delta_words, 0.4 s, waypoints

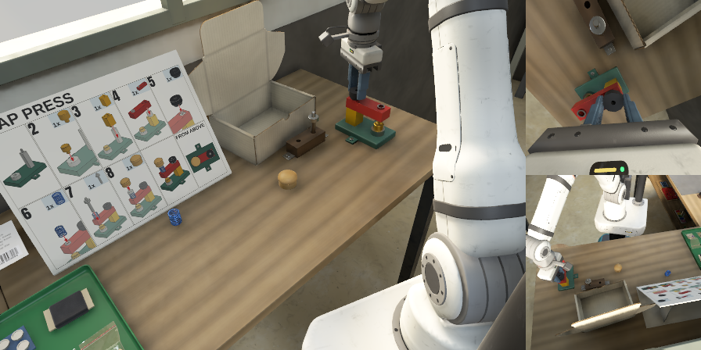R 200 483 864, 0 100 0, -31 0 95, 34. Camera 593, -5 65 76, 100 7 0

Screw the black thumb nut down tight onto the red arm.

R left 1 cw 2 open 15
